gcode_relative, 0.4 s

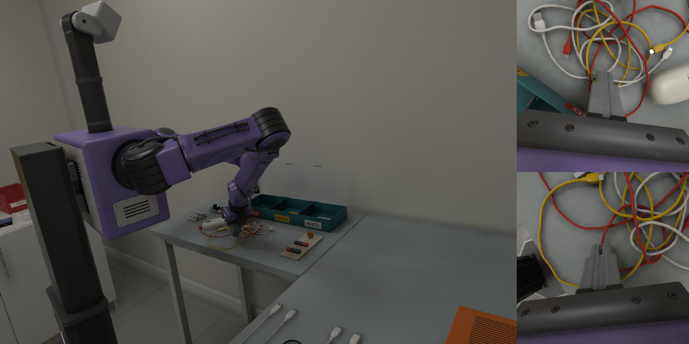R 421 -8 35, 8 44 -89, 99 -17 0, 2. L 546 76 52, -37 -31 -87, -63 78 -1, 0. Base. Camera -226 -1012 573, 59 76 -26, 76 -64 -12

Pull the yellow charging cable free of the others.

T1 G91 G1 X0.0 Y0.0 Z0.0 A0.0 B0.0 C0.0 S0.0
T2 G91 G1 X-17.6 Y-29.5 Z-0.1 A1.5 B-0.8 C-6.0 S11.0
